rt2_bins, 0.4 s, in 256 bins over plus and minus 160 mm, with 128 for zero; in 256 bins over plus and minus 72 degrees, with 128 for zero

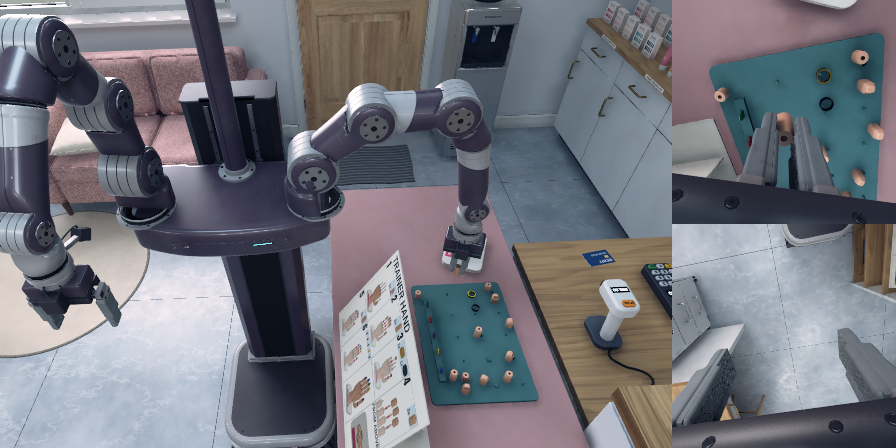R 342 -230 409, 0 0 -100, 0 100 0, 94. L 54 555 148, 0 0 -100, 37 93 0, 15. Base. Camera 834 220 1105, -71 1 -70, 4 100 -3

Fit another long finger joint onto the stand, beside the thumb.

0 128 128 128 128 128 128 0 111 136 198 128 128 128 254 128 128 128
